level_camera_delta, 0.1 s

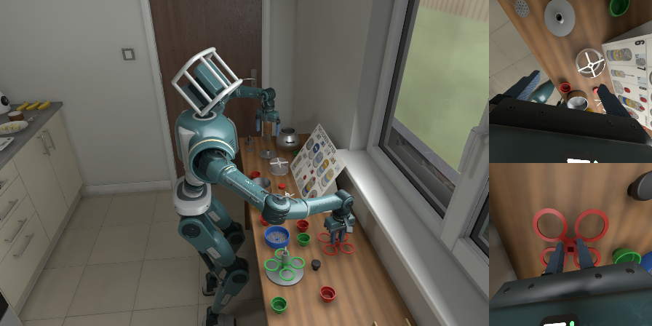R 350 1008 1006, -1 100 0, -94 -1 -34, 25. L 103 824 1643, 0 100 1, 83 1 -56, 110. Base. Camera 1057, -1 53 85, 100 3 0

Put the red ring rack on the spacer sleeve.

R490452495500500500494 L500500500 B500500500
